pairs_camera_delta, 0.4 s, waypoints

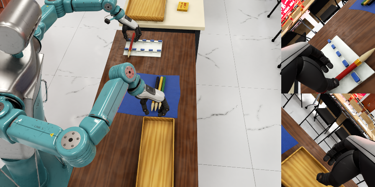R 48 67 1157, 1 73 69, 100 0 -2, 31, tips 15 23 124, 21 70 125, 4 70 125. L -50 -292 1673, 2 72 69, -99 -7 9, 27, tips 15 -26 124, 21 -68 126, 4 -68 125. Base. Camera 991, -2 -73 -69

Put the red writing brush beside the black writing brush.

R: position x=+0 y=+0 z=+0 grip=+1 thumb thumb_x=+0 thumb_y=+0 thumb_z=+0 index index_x=+0 index_y=+0 index_z=+0 middle middle_x=+0 middle_y=+0 middle_z=+0 | L: position x=+0 y=+22 z=+20 thumb thumb_x=+0 thumb_y=+0 thumb_z=+0 index index_x=+0 index_y=+0 index_z=+0 middle middle_x=+0 middle_y=+0 middle_z=+0 | base forward=+0 left=+0 turn_left=+0.0
